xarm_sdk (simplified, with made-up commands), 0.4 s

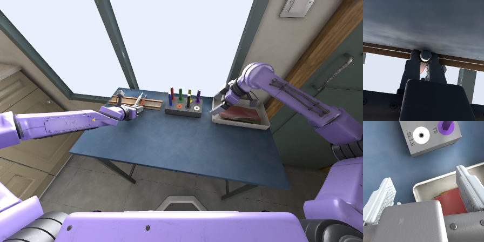R 545 -163 109, 23 44 -87, 94 -32 9, 93. L 608 240 18, 77 -28 -57, 34 94 -1, 14. Base. Head 0 52. Camera 125 0 518, 62 0 -79, 0 -100 0
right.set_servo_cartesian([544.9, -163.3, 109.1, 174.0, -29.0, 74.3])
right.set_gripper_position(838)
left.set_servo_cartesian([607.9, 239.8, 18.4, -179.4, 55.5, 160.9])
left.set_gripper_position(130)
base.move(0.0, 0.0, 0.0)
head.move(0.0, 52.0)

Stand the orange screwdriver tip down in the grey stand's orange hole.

right.set_servo_cartesian([544.9, -163.4, 109.1, 174.0, -29.0, 74.3])
left.set_servo_cartesian([608.0, 239.7, 38.3, -175.5, 55.5, 166.2])
left.set_gripper_position(0)
head.move(-0.2, 52.1)
